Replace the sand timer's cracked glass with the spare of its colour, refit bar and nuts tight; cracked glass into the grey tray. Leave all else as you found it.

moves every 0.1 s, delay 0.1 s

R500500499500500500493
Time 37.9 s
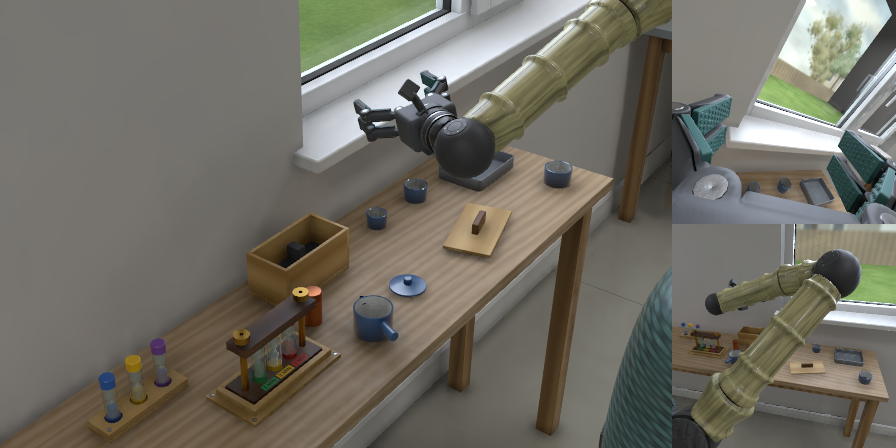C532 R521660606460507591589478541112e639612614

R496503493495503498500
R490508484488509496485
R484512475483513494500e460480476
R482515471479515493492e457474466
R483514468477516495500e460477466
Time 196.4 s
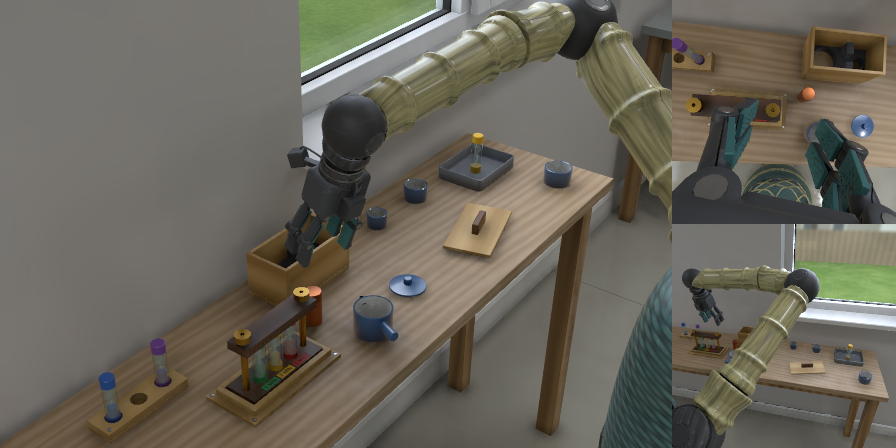C532 R492693553474594524573502569071e596632617

R510483497507469511505e534509519
R509485497506472511500e533514520
R508487497504476510500
R505492498502486505500
R501497499500495502500
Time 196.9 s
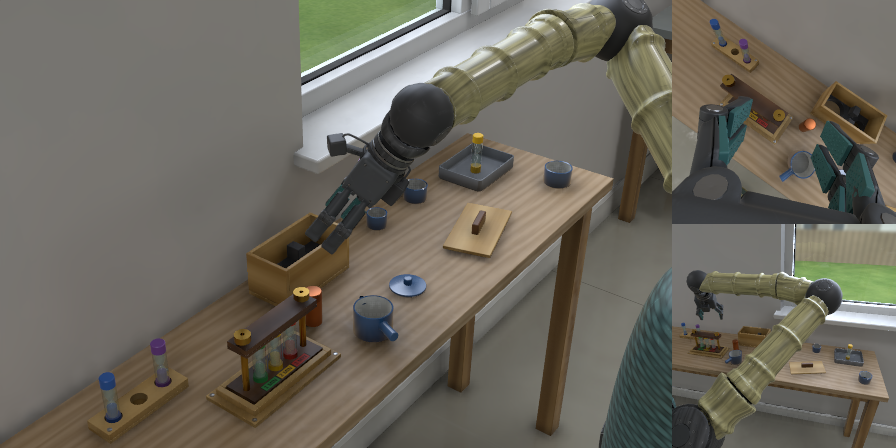C532 R497685552446583514529502596080e613637626

hold
hold
hold
hold
hold
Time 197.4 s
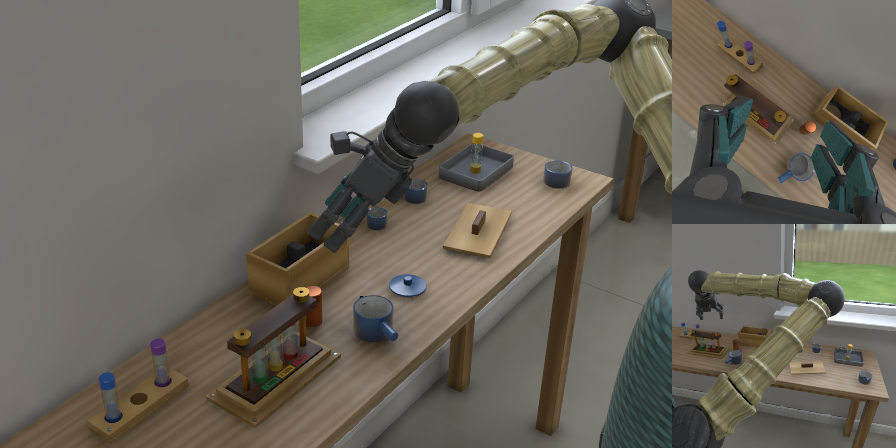C532 R497685552445583513527503596080e615638627

hold
hold
hold
hold
hold
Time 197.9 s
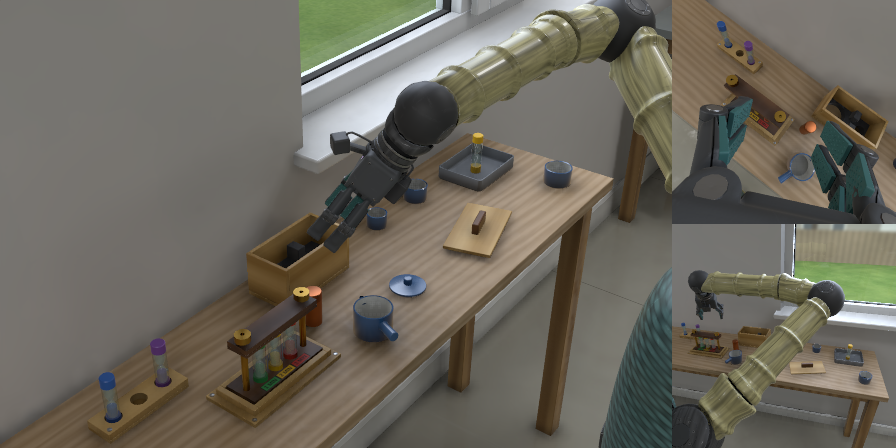C532 R497685552445583513527503596080e615638627

done
